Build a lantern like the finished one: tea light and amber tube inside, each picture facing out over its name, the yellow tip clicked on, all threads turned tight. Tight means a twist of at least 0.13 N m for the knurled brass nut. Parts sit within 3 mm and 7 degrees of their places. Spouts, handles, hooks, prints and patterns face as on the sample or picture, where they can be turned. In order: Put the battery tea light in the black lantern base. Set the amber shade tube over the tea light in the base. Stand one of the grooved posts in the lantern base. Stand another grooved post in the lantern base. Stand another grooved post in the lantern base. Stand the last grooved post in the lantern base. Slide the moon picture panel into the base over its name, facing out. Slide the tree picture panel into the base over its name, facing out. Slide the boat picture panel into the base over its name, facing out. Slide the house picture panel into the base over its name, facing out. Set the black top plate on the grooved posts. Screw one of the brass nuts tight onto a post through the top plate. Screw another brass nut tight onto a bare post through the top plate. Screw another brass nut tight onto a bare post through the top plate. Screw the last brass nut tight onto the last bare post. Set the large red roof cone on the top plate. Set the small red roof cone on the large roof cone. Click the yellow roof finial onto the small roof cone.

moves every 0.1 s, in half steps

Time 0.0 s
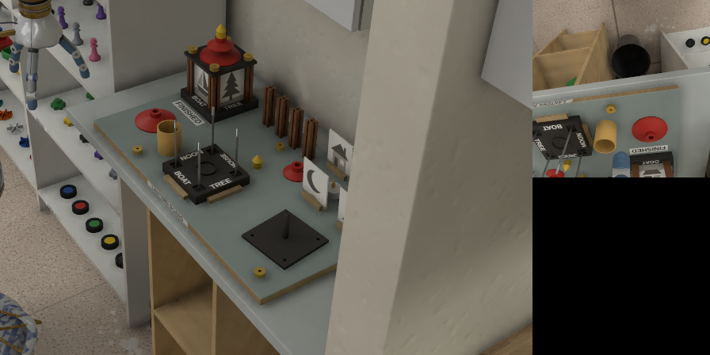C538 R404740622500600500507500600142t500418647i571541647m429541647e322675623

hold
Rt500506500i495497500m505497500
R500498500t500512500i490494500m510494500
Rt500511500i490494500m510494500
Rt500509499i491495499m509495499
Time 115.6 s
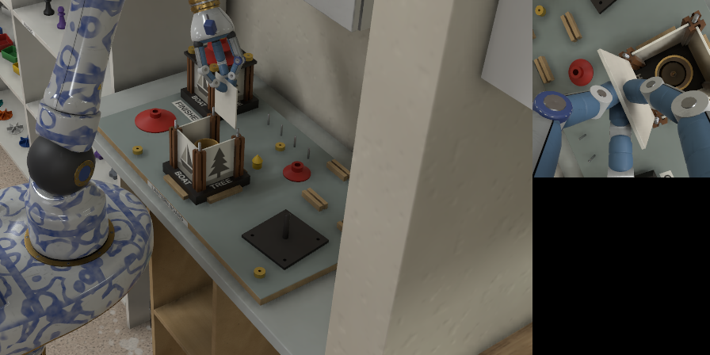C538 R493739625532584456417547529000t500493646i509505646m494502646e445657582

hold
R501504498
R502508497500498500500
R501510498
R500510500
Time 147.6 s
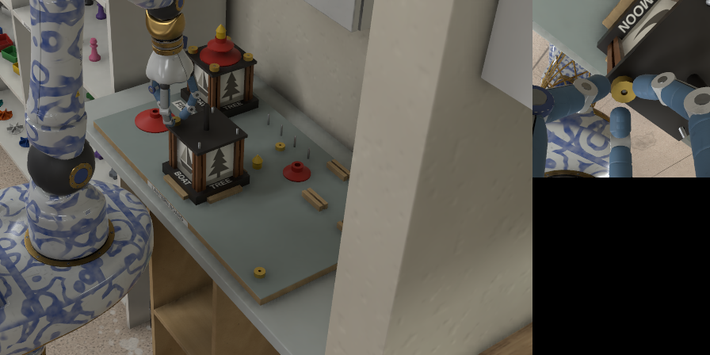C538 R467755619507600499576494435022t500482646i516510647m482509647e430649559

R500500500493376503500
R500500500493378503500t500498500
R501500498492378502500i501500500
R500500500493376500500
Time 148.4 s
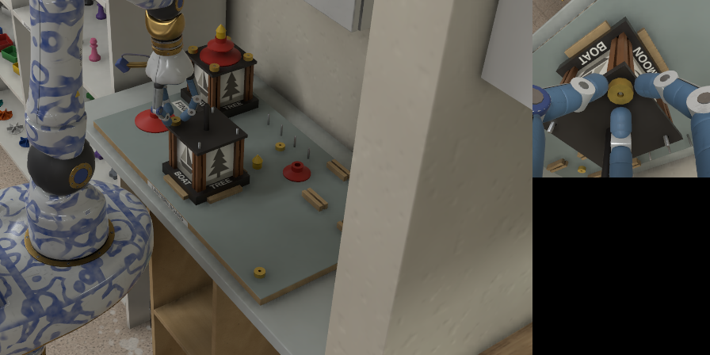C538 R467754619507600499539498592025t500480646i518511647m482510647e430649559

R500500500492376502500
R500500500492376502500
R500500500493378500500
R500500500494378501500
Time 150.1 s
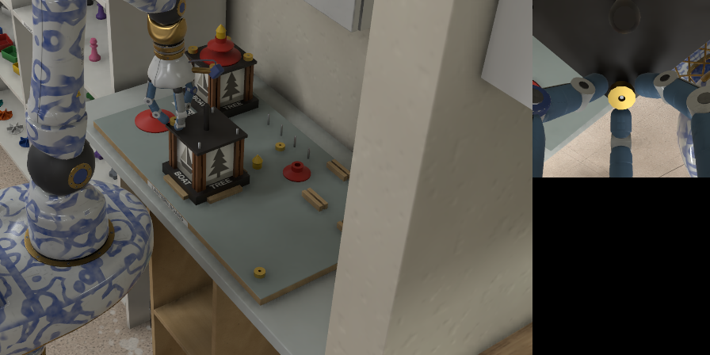C538 R468757619507600500439504421025t500480646i518511647m482510647e431649560

R500498500500504500500t500504501i495497500m504498500
R500498500500508500500t500504500m504498500
R500500500500514500500t500506500i495497500m505497500
R500500500500524500500t500502499i498499499m501499499
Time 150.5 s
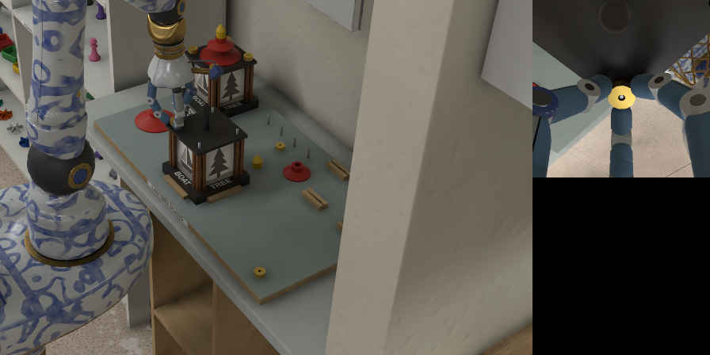C538 R468756619507600499433504426018t500483647i515508648m485509648e431649560

R500500500503560499500t500504498i493496496m506496497
R500500500506598499500t500508496i488494493m510494494
R500500500508618498500t500510495i485492492m513492493
R500500500508622498500t500510495i486493492
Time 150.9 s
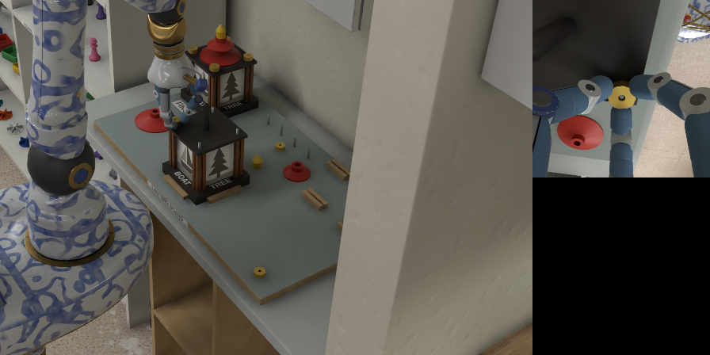C538 R468757619507600499401507486016t500484646i514508647m486508646e431649560

R500500500508622498500
R500500500507622500500
R500498500507622500500m512494494
R500498500508624498500
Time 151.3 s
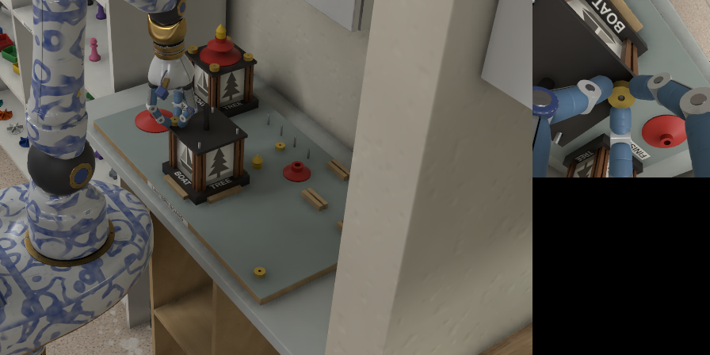C538 R468757619506600499419506559016t500484646i514507646m486507646e431649560

R500498500508624498500
R500500500508622498500
R500500500507622500500
R500498500507622500500
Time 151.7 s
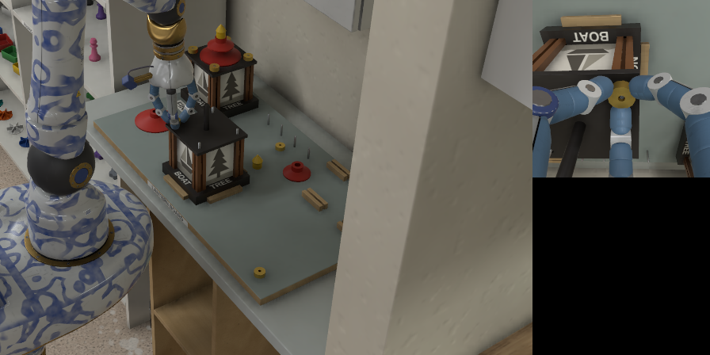C538 R468757619507600499505500600016t500484646i514508646m486508647e431649560

R500498500507622500500
R500500500508624498500
R500500500507624497500
R500498500507622497500
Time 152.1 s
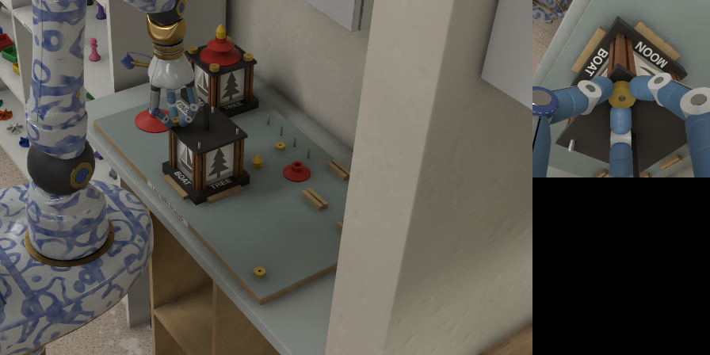C538 R468757619507600499573496568016t500485646i514508646m486508647e431649560

R500498500508622498500
R500498500508624498500
R500498500508624498500
R502498501508622498500
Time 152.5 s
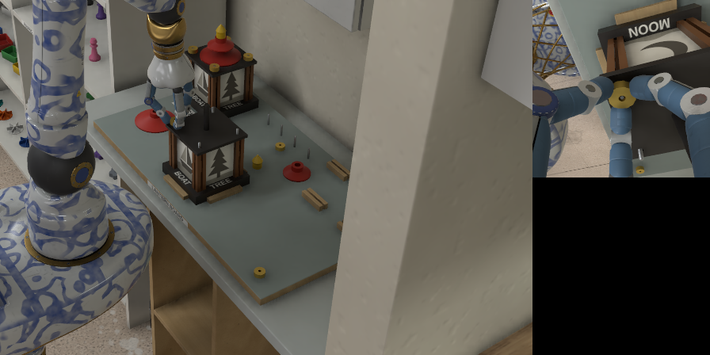C538 R467757619507600499597493475016t500485646i514508646m486508647e431649560

R501498498508622498500
R501500498508622498500
R500498500508622498500i486494493
R500498500507622500500m513494492
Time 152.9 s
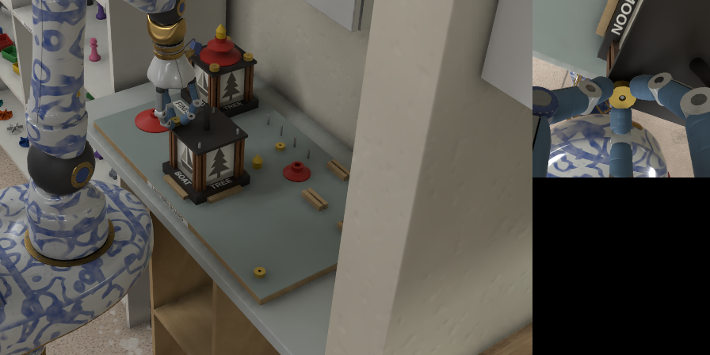C538 R468757619507600499543497410016t500485646i514508647m486508647e431649560

R501498498507624500500
R501498498507614497500
R501498498504574498500
hold
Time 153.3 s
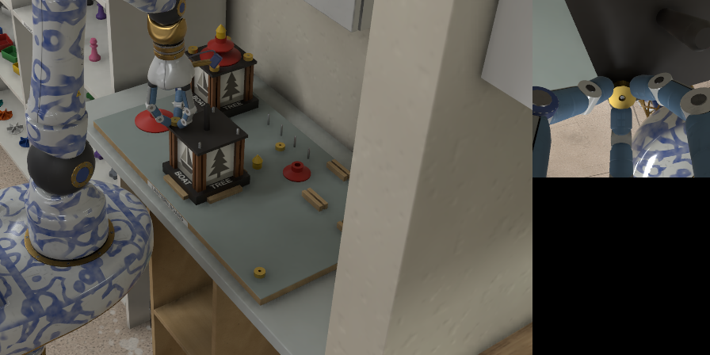C538 R468757619507600499479501402015t500485646i514508647m486508646e431649560

R498500499500506500500
hold
R501498498i486493493m512495494
R501498498500498500500t500505498i491496496m508497497
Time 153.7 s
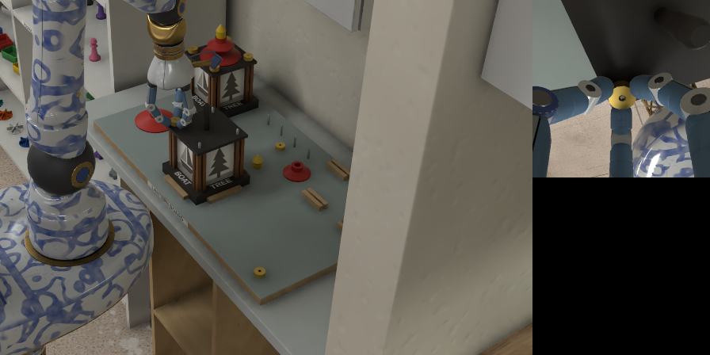C538 R468757619507600499478501402016t500485646i514508647m486508646e431649560

R501496498500490500500t500502499i497499499m503499499
R498494499497474501500t500499500i501500500m500500499
R497490501494436501500t500499500i501501500m500501500
R496488499494400501500t500499499i502501499m499501499
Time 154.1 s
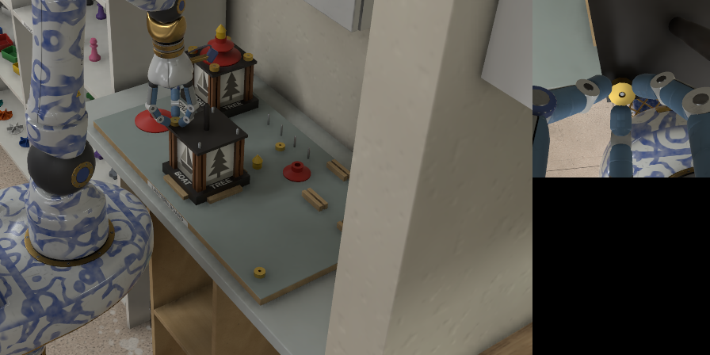C538 R467756619506600499500499400019t500483646i516509647m485508646e431649560

R497490501494382501500t500498500m498501500
R497496501492378502500t500498500i502500500m498501500
R500498500492378502500t500498500i502501500
R500500500492378502500t500498500m499501500
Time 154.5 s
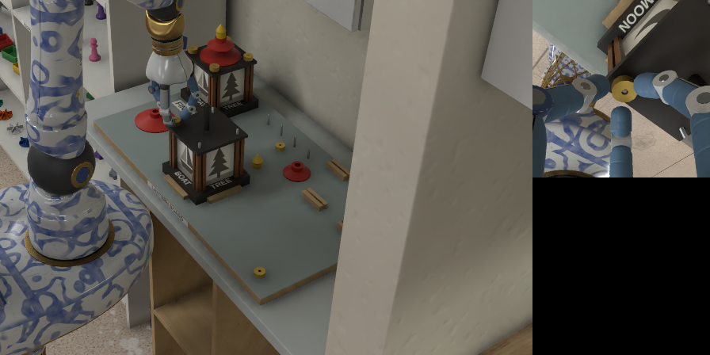C538 R467755619507600499582494444023t500481646i518510647m483510646e430649559

R500500500494378501500
R502500501493376503500m499501501
R500498500492376502500
R500500500492378502500
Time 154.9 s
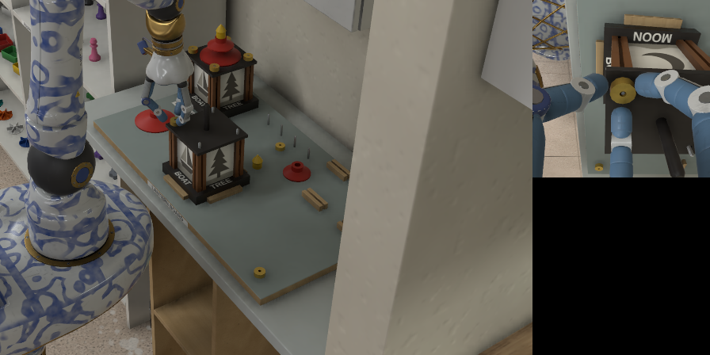C538 R467755619507600499598494518025t500480646i518510647m482511647e430649559

R500500500493378500500
R500500500493378500500
R500500500492376502500
R500500500492376502500
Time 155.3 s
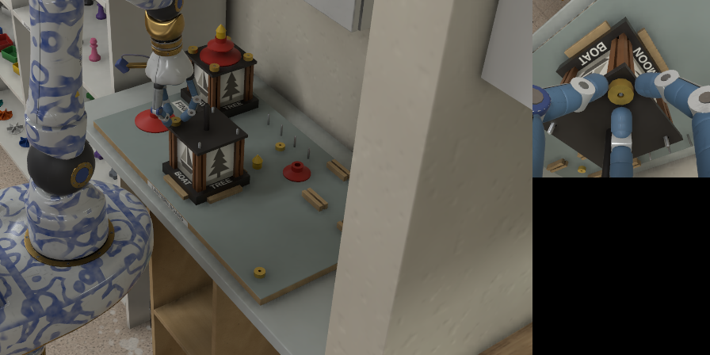C538 R467755619507600499548497587025t500480646i518511647m482511647e430649559

R500500500492378502500
R500498500492378502500
R500498500492376502500
R500500500492376502500
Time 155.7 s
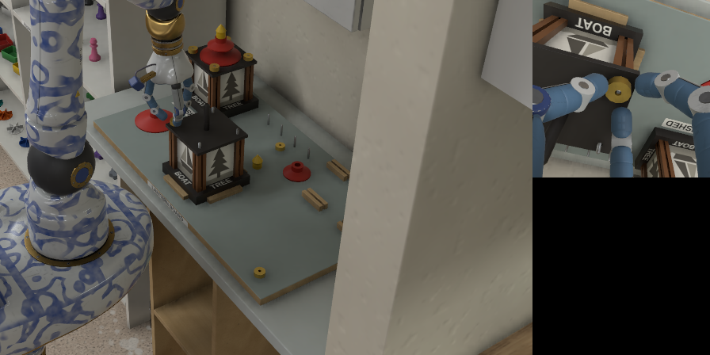C538 R467755619507600499463503593025t500480646i518511647m482511647e430649559

R500500500493378500500
R500500500494378501500
R501500498492378502500
R501500498492376502500
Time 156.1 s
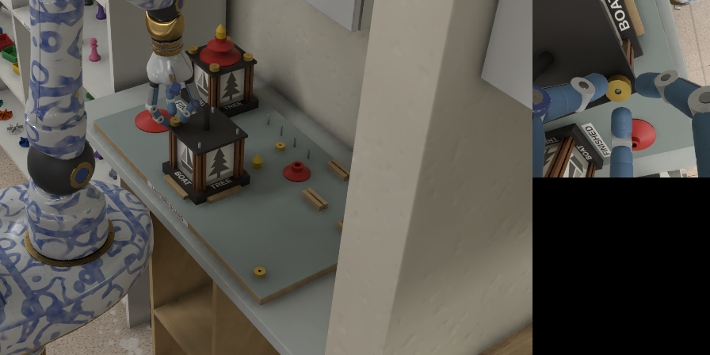C538 R467755619507600499402507520025t500480646i518511647m482511647e430649559

R502502501492376502500
R503506499493378500500
R504510498493378500500
R504510498494386501500
